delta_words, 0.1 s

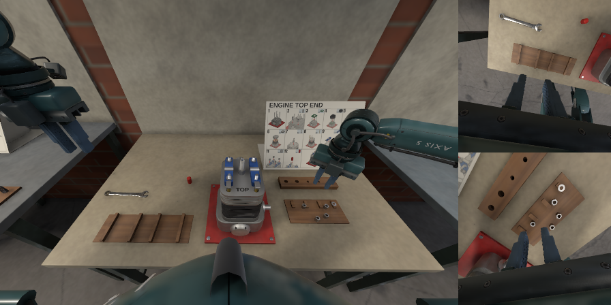R 294 390 302, 0 100 1, 81 0 -58, 22. L -332 211 261, 1 100 -1, 100 -1 0, 29. Base. Head 0 41. Camera 527, 0 66 75, 100 0 0

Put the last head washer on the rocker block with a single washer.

R right 42 down 30 near 3 cw 7 tipright 1 L right 0
